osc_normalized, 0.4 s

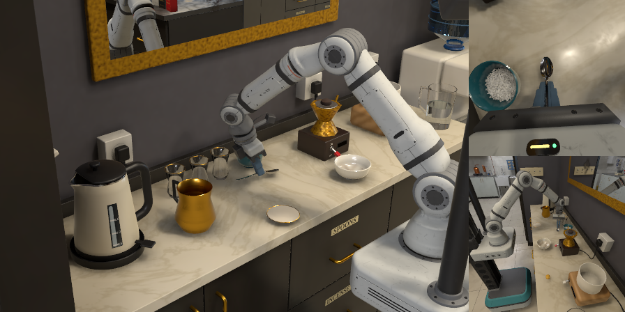R 595 90 30, -10 -35 -93, -96 29 -1, 4. Camera -610 1261 912, 67 -60 -45, -66 -75 0

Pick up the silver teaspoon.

[-0.096, -0.020, 0.018, 0.019, -0.100, 0.411, 0.99]
